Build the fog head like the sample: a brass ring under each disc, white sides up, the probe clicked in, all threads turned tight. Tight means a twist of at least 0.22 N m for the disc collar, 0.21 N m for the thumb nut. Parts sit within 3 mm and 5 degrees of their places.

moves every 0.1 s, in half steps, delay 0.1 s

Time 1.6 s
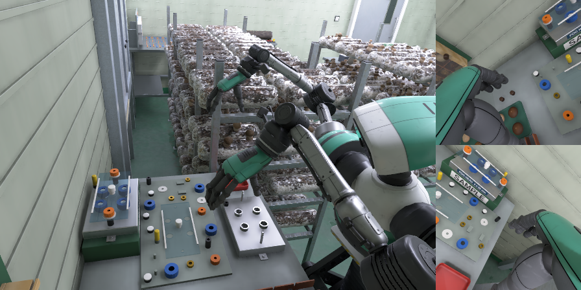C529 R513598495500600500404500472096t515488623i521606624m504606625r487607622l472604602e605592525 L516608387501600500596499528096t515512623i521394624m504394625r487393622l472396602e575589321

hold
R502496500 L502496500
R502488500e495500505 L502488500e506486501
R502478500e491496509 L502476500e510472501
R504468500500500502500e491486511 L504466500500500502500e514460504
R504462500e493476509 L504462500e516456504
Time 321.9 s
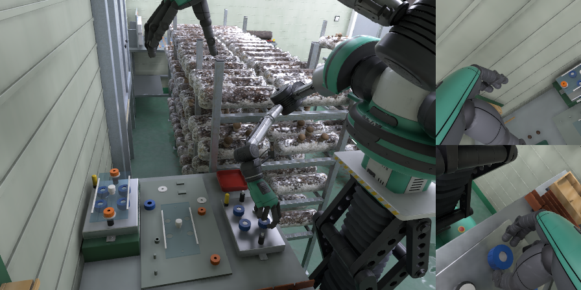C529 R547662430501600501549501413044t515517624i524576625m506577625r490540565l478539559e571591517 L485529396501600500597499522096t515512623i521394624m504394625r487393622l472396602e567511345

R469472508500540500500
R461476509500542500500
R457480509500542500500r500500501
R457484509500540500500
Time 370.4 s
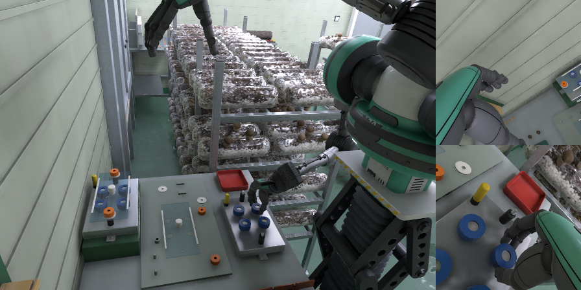C529 R545666446499600500459500591031t514523625i524569625m507569625r490543556l478542551e619619481 L485529396501600500597499522096t515512623i521394624m504394625r487393622l472396602e567510345

R500498502500492500500t499500500i500501500m500501500
R500498500500462500500t500499500
R498500500500430500500t500499500i500502500m500502500
R500500500500414500500t500499500i500502500m500503500e490462610
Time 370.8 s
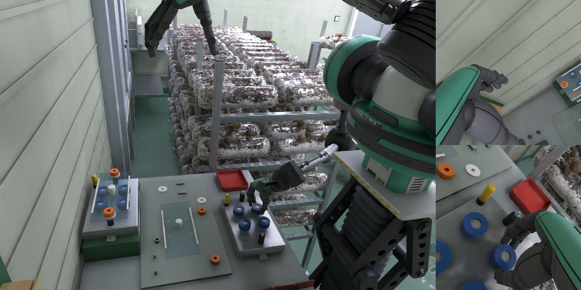C529 R544666446499600500437500578035t514520625i524570625m507570625r490543556l478542551e619616489 L485529396501600500597499522096t515512623i521394624m504394625r487393622l472396602e567510345

R502500500500410500500t500498500i500504500m500504500
R502500500500410500500t500495499i500505500m500505500r500499502l500500502
R500500498500416500500t500496499r500498506l500499504
R502500498498446500500t501498499r500498504l501498506
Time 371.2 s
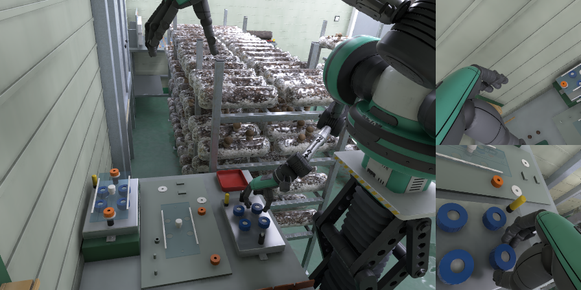C529 R544666446500600500402500521045t514516624i524575625m507576625r490541559l478541554e614606511 L486529396501600500597499522096t515512623i521394624m504394625r487393622l472396602e567510345

R502500498498478500500t501501500r500497504
Rr500499505l500500503
Rl500500502
Rt500503500i500498500m500498500r500501504l500499502
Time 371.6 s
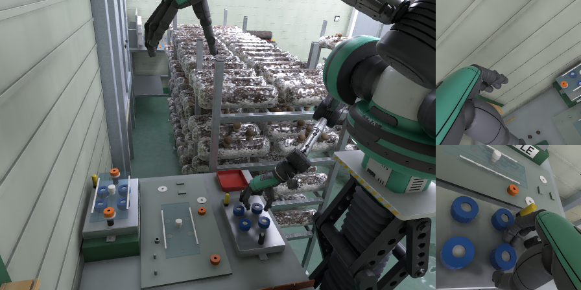C529 R544666446500600499401500517044t515517624i524576625m507576625r490540565l478540558e613603515 L486529396501600500597499522096t515512623i521394624m504394625r487393622l472396602e567510345

Rt500508500i500492500m500492500
R500500502t500502500i500498500m500498500r500500501
Rt501510498i499496499m500497499r500500499l501500499
Rt502521495i499492498m499493497r500500497l501501498
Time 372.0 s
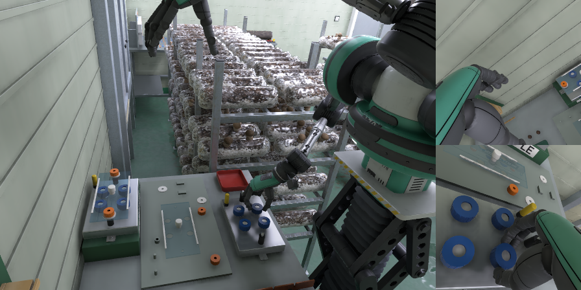C529 R544667446500600499401500517034t515522624i523571625m507571624r490540566l479539559e613603515 L486529396501600500597499522096t515512623i521394624m504394625r487393622l472396602e567510345

Rt503532489i498486496m499486495l501501497
Rt503532489i499486497m499487496r500500497
Rt503533488i498484496m500486496r500500497l500500498
R496498501500502500500r500500497l500500498
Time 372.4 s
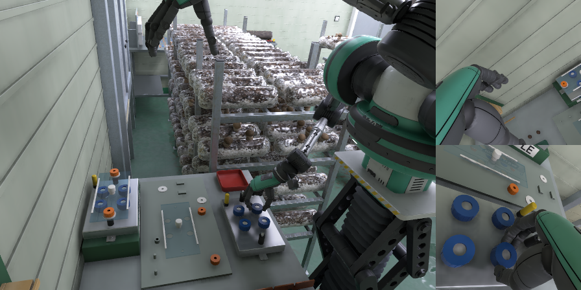C529 R545667446500600499401500517030t516524624i524569625m506569624r490540562l479540556e613603515 L486529396501600500597499522096t515512623i521394624m504394625r487393622l472396602e567510345

R498498502500512500500m500486495r500500497l500500498e499508490
R498500502500522500500r500500497l500501498
R498500502500528500500
R498498502500528500500r500501497l500501498
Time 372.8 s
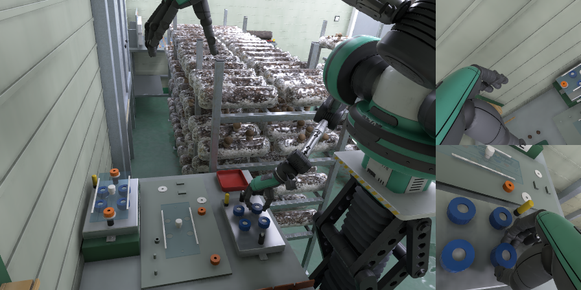C529 R544667446500600499404500529030t514524624i523568625m507569624r490540559l479541553e615606511 L486529396501600500597499522096t515512623i521394624m504394625r487393622l472396602e567510345

R498498502502528500500
R498500504502528500500
R500500504500522500500t508533488r499501499l500501499
R500498504500516500500
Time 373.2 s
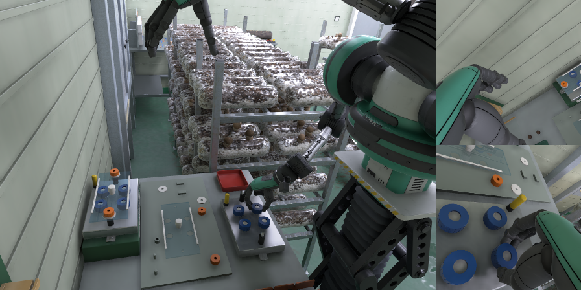C529 R544667446499600499411500546029t511524624i524568625m507570624r490541557l478542552e617610505 L486529396501600500597499522096t515512623i521394624m504394625r487393622l472396602e567510345

R500498504500512498500t510533488r500501499
R500500504500510498500
R500500504500510500500t511533488r500501499
R500498504502512500500
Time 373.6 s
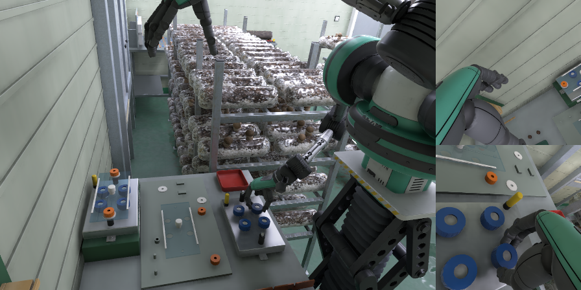C529 R544667446500600499414501551030t511524624i524568625m507570624r490542556l478542551e618611502 L485529396501600500597499522096t515512623i521394624m504394625r487393622l472396602e567510345

R500498504502512500500
R500500504500512500500t511534487m499485494
R500500504500512500500
R500498504500512500500
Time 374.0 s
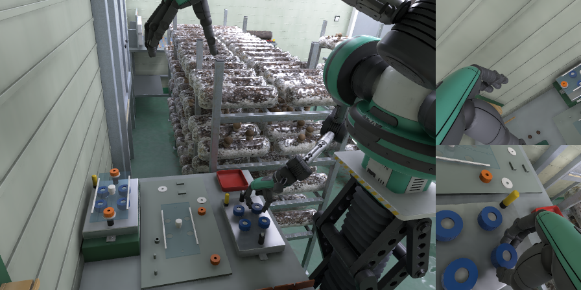C529 R544667446500600499418500557030t512524624i524568625m507570624r490543556l478542551e618612500 L486529396501600500597499522096t515512623i521394624m504394625r487393622l472396602e567510345

R500498504500510500500
R500498504500510500500t512534487r500501500
R500500500500498500500
hold
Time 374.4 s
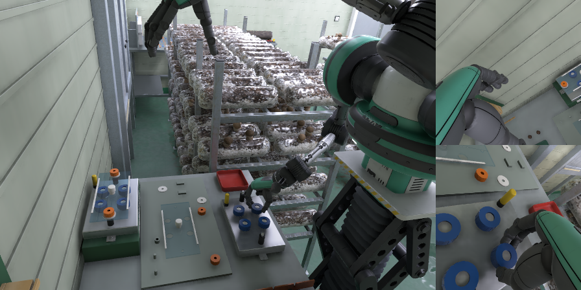C529 R544667446500600499419500558030t513524624i524568625m507570624r490543556l478542551e619613498 L486529396501600500597499522096t515512623i521394624m504394625r487393622l472396602e567510345

hold
hold
Rt512534487
Rt507518495i499493498m499492497
Rt500499500i500500501m500499500
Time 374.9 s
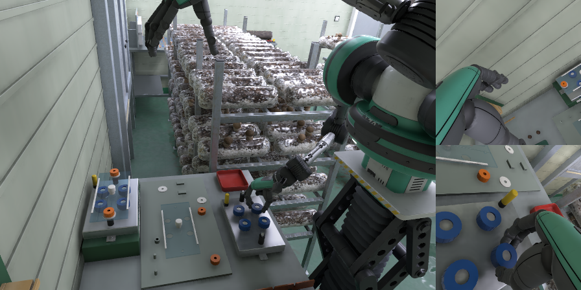C529 R544667446500600499418500558030t513524624i524568625m507570624r490543556l478542551e619613499 L486529396501600500597499522096t515512623i521394624m504394625r487393622l472396602e567510345

Ri500501500m500501500
Rt500499500i500502500m500501500
Rt501499500m500502500
Rt501498500i500503500m500503500
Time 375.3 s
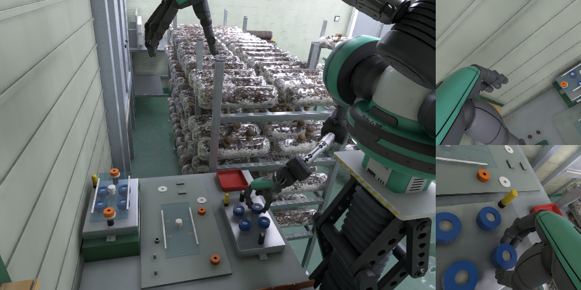C529 R544667446500600499419500558035t513521624i524571625m507572625r490543556l478542551e619613499 L485529396501600500597499522096t515512623i521394624m504394625r487393622l472396602e567510345

R500498500t502494500i500506500m500506500r500498504l501498502
Rt502495500i500505500m500504500r500499503l500499503
Rt501497500m500501500r500498507l501498505
Rr500500504l500499504
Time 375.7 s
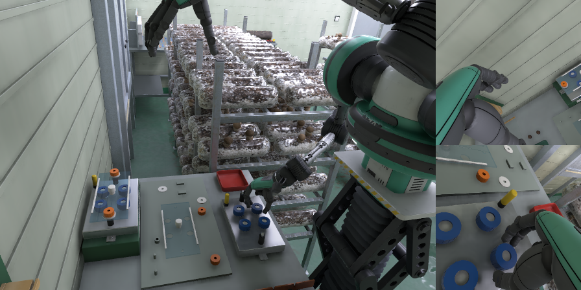C529 R544666446500600499419500559045t515517624i524576625m507577625r490542560l478540554e619613499 L486529396501600500597499522096t515512623i521394624m504394625r487393622l472396602e567510345

Rr500500504
Rt500501500r500500502l500500502
R500490500500496500500r500500502
R498476500500492500500l500500502
R482464496500486500500r500499502
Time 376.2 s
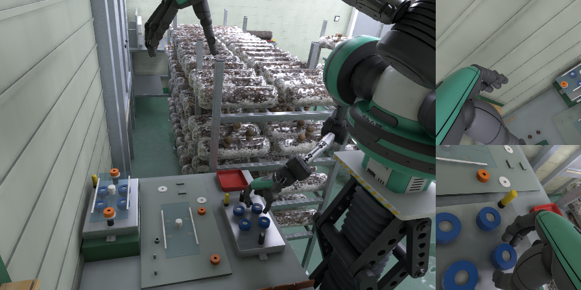C529 R544664446500600499417500556044t515517624i524576625m507576625r490541564l478540558e618612500 L486529396501600500597499522096t515512623i521394624m504394625r487393622l472396602e567510345

R459458489500478500500l501500501
R430462481502472500500m499501500
R406474476502466500500m499501500e422510496
R391488472500462500500m500501500e412508493
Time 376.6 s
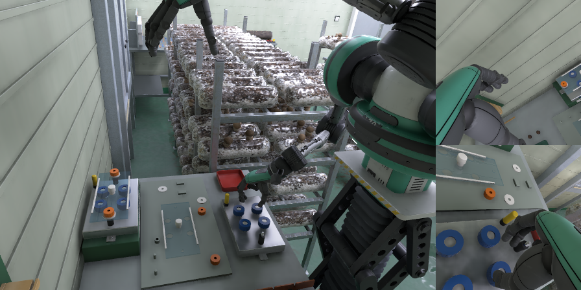C529 R531657442500600500408500540044t515517624i524576625m506576625r490540566l479540559e608614500 L486529396501600500597499522096t515512623i521394624m504394625r487393622l472396602e567510345

R385498471500462502500m500500501e412504491
R385504469500462502500
R387510470500460502500
R387516470500460502500
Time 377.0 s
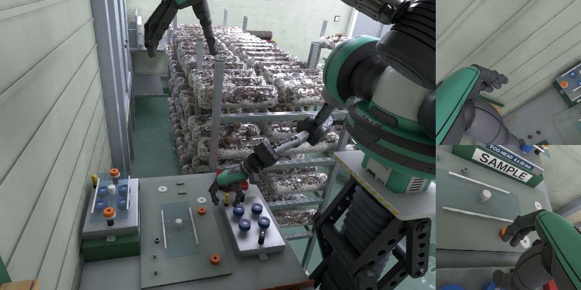C529 R510658437500600500401500517044t515517624i524576625m506577625r490540566l479540559e590614497 L485529396501600500597499522096t515512623i521394624m504394625r487393622l472396602e567510345

R387520470500462502500
R395522473500464502500
R410522477498470502500
R430522483498476502500
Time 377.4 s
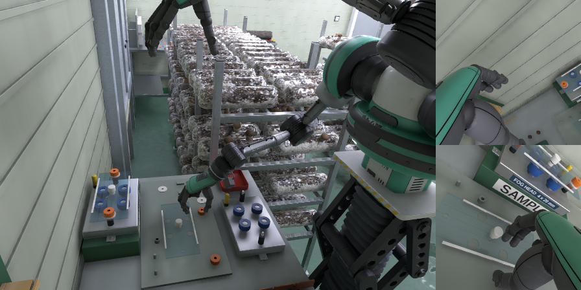C529 R486662431500600500401500488044t515517624i524576625m506576626r490540566l479540559e574612491 L485529396501600500597499522096t515512623i521394624m504394625r487393622l472396602e567510345

R451522486500482502500
R471516490500488502500
R488508497
hold
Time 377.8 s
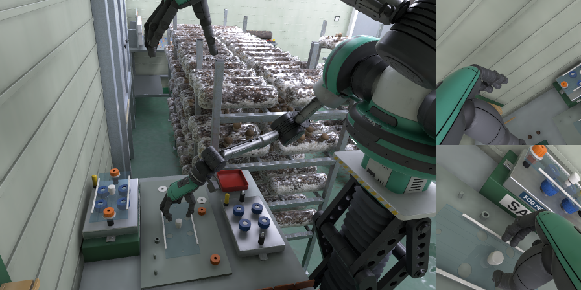C529 R478665429500600500402500478044t515517624i524576625m506576626r490540566l479540559e568610487 L485529396501600500597499522096t515512623i521394624m504394625r487393622l472396602e567510345

hold
hold
R502514500t500505500i499495500m500495499
R504526499500498500500m500495499
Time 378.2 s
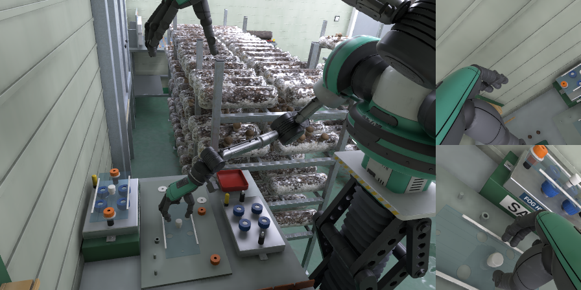C529 R478666429500600500402500478044t515517624i524576625m506576625r490540566l479540559e569610487 L486529396501600500597499522096t515512623i521394624m504394625r487393622l472396602e567510345

R504528499m500495500
R502522498t500499500i500501500m500501500l500499500
R500512500t501508499i500497500m500497500r500500499
R500504500t500501500i500499500m500498500r499500500
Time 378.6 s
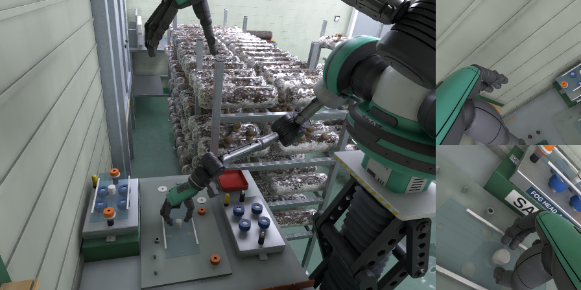C529 R479671429500600500403500477035t515522624i523572625m506572625r490540566l479539559e569611486 L485529396501600500597499522096t515512623i521394624m504394625r487393622l472396602e567510345

Rt501506499i500497499m500497499
Rt501516496i499491498m500491497r500500498l500501498
Rt500502500i500499500m500499500r501500500l500501500
Rt500507499i500497500m500496500r500500498l500500499
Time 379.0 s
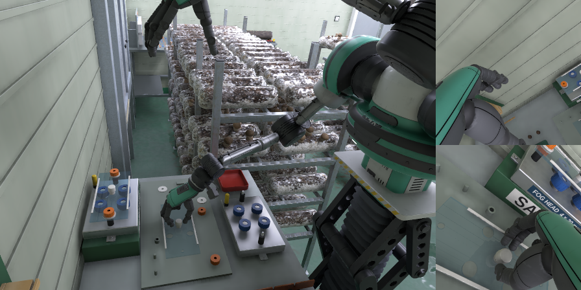C529 R479671429500600500403500477018t516533622i523566624m506565623r490540565l478540558e569611486 L485529396501600500597499522096t515512623i521394624m504394625r487393622l472396602e567510345

Rt499490502i501505501m500505502r500500502l500500501
R500498500r500500501
Ri500503501
Rt500497500
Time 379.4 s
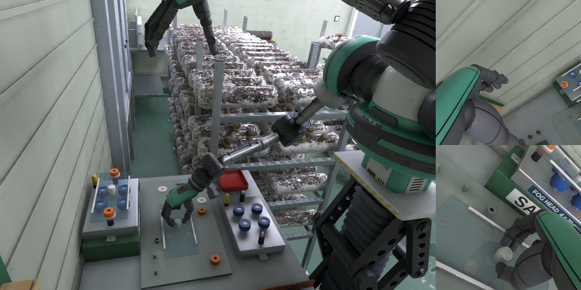C529 R479671429500600500403500477030t515525624i524570625m506569625r490540566l478539559e569611486 L485529396501600500597499522096t515512623i521394624m504394625r487393622l472396602e567510345

hold
hold
Rt500505500i500495500m500495500
Rt500504501
Rt500504501i500494500m500495500
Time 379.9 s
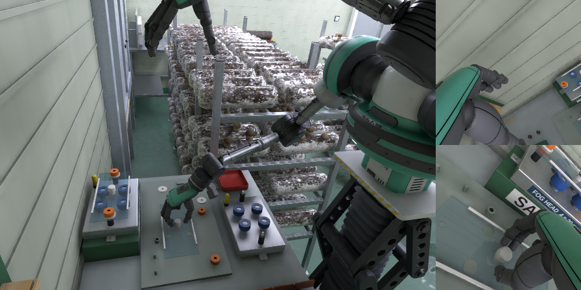C529 R479671429500600500403500477024t515527624i523565626m506565625r490540566l478539559e569611486 L485529396501600500597499522096t515512623i521394624m504394625r487393622l472396602e567510345

Rt500504500i500494500m500495500
Rt500505500i500499500m500495500
Rt500505500m500495500
Rt500502500m500495500
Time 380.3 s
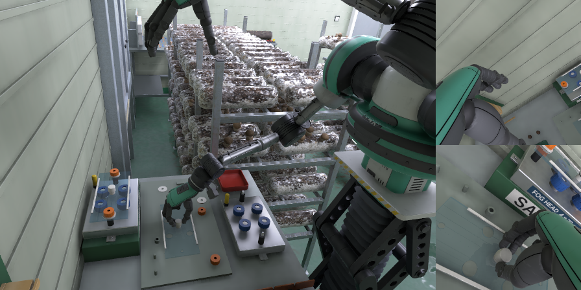C529 R479671429500600500403500477017t515530625i523564626m506561626r490540566l478539559e569611486 L485529396501600500597499522096t515512623i521394624m504394625r487393622l472396602e567510345

Rt501505498i500495499m500498499
Rt501511496i499492498m500495497r500500497l501500498
hold
R500494498r500500497l501501497
R500486500r500500497
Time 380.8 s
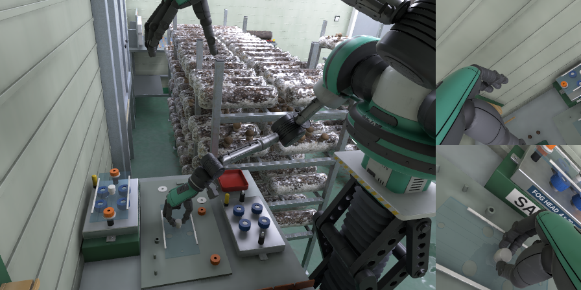C529 R479671429500600500403500477015t515531624i524562625m506560625r490540563l479540557e569611486 L485529396501600500597499522096t515512623i521394624m504394625r487393622l472396602e567510345

R504472500r500500497l500500498
R514456502r500500497l500500498
R530446504500500498500e510492532
R549440508t501512497i499493498m500494498r500501497l500501498e519492543
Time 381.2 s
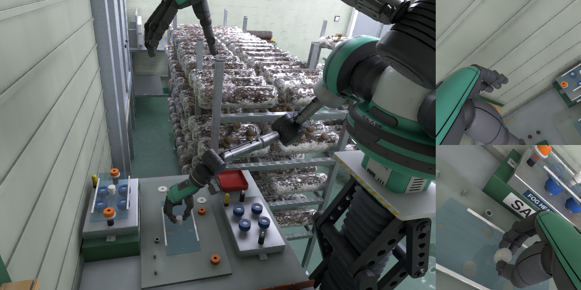C529 R481663429500600500403500478015t515531624i523562625m506560625r490540560l479540554e570610490 L485529396501600500597499522096t515512623i521394624m504394625r487393622l472396602e567510345

R571442509t501513496i499492498m500494497l500501498
R587446511t501515496m499493497l500501498
R595452512r499501498l500501498
R599460512
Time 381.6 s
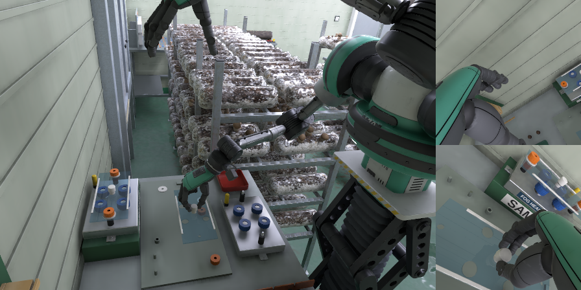C529 R495653431500600500403500478014t515532624i524561626m506560625r490541557l478541552e579609500 L485529396501600500597499522096t515512623i521394624m504394625r487393622l472396602e567510345

R601468513500502498500i499492497
R603474513i499491497r500502499
R605482513
R605490513e555476545
